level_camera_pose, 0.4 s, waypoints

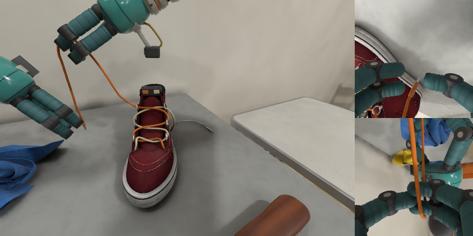R -178 38 281, -85 53 -8, 9 1 -100, 0, tips 0 -5 128, 12 1 130, -12 1 130. L -201 170 248, 46 87 19, -74 26 63, 19, tips 0 19 129, 12 -18 131, -12 -17 130. Base. Head -12 30. Camera 1059, 0 50 86, 100 0 0
R456509320415553492509501400000t500500500i500500500m500500500 L450543312546587519426526563019t500500500i500500500m500500500 B500500500 E500500

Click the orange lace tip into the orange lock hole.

Rt500504497i500497498m500497498 L455538318546587518426526562017t500499500i500501500
